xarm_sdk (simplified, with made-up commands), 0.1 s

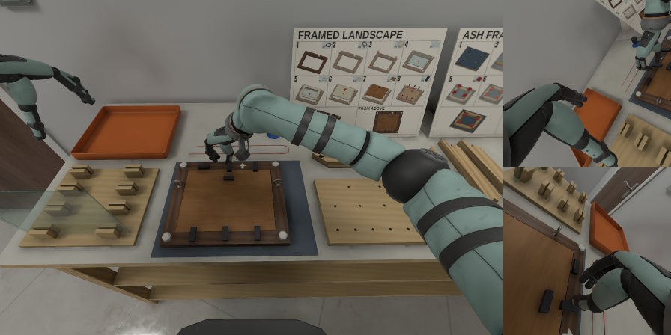R 530 80 907, 0 -1 -100, 40 92 -1, 20, tips 12 23 105, 18 55 105, 3 56 105. L 459 317 1102, 0 0 -100, -95 30 0, 81, tips 13 10 103, 18 -89 104, 3 -89 105. Base. Head 0 41. Camera 162 2 1328, 63 0 -78, 0 -100 0
right.set_servo_cartesian([530.2, 80.1, 906.7, -179.4, 0.3, 156.3])
right.set_gripper_position(211)
right.move_thumb(12.4, 22.9, 104.9)
right.move_index(17.9, 55.4, 105.0)
right.move_middle(3.5, 55.6, 105.4)
left.set_servo_cartesian([459.5, 316.7, 1102.2, -179.8, -0.1, -107.3])
left.set_gripper_position(850)
left.move_thumb(12.7, 10.3, 103.3)
left.move_index(17.8, -89.0, 104.3)
left.move_middle(3.4, -89.5, 105.3)
base.move(0.0, 0.0, 0.0)
head.move(0.0, 41.4)

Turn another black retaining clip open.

right.set_servo_cartesian([530.6, 67.4, 900.8, -179.9, 0.1, 173.6])
right.set_gripper_position(206)
right.move_thumb(12.6, 22.9, 105.0)
right.move_index(17.9, 54.9, 105.0)
right.move_middle(3.5, 55.7, 105.4)
left.set_servo_cartesian([459.6, 316.6, 1102.1, -179.8, 0.0, -107.3])
base.move(0.0, 0.1, 0.0)
